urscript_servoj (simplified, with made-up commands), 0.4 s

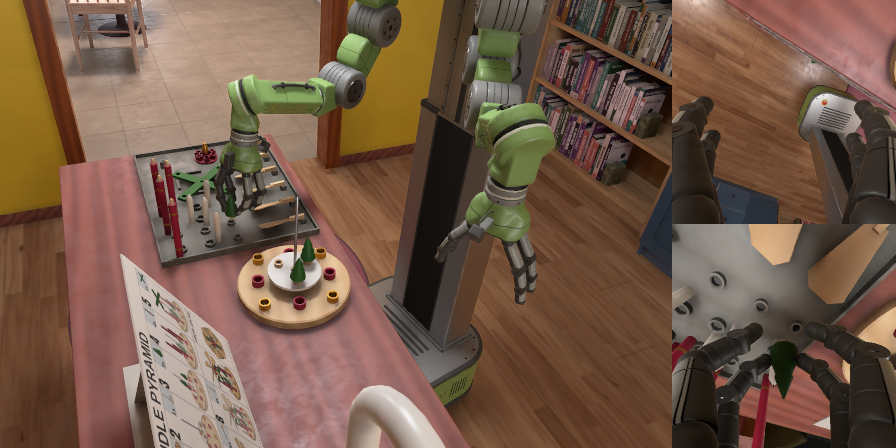R joints -14 -1 29 82 42 -120 -58, 512 -71 87, 20 6 -98, -40 92 -2, 38, tips 18 -27 147, 18 27 146, -18 19 150, -18 -20 150. L joints 47 -26 96 45 65 -154 123, 332 498 237, 1 0 -100, 27 -96 0, 126, tips 18 74 147, 18 -74 147, -18 -74 147, -18 74 147. Torso joints 798. Base. Camera 965 945 879, -47 -64 -61, -83 56 4
right: servoj([-0.2428, -0.0258, 0.4987, 1.4234, 0.7415, -2.0927, -1.0178])
right: rq_move(178)
right: set_thumb([0.018, -0.027, 0.147])
right: set_index([0.018, 0.027, 0.146])
right: set_middle([-0.018, 0.019, 0.150])
right: set_ring([-0.018, -0.020, 0.150])
left: servoj([0.8277, -0.4548, 1.6804, 0.7916, 1.1260, -2.6884, 2.1544])
left: rq_move(0)
left: set_thumb([0.018, 0.074, 0.147])
left: set_index([0.018, -0.074, 0.147])
left: set_middle([-0.018, -0.074, 0.147])
left: set_ring([-0.018, 0.074, 0.147])
set_torso([0.798])
set_base([0.000, 0.000, 0.0000])

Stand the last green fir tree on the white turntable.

right: servoj([-0.4119, 0.0278, 0.5602, 1.3796, 0.9329, -2.3019, -1.3220])
right: set_middle([-0.018, 0.009, 0.146])
right: set_ring([-0.018, -0.010, 0.147])
left: servoj([0.8267, -0.4535, 1.6794, 0.7912, 1.1254, -2.6879, 2.1548])
set_base([0.000, 0.000, 0.0001])
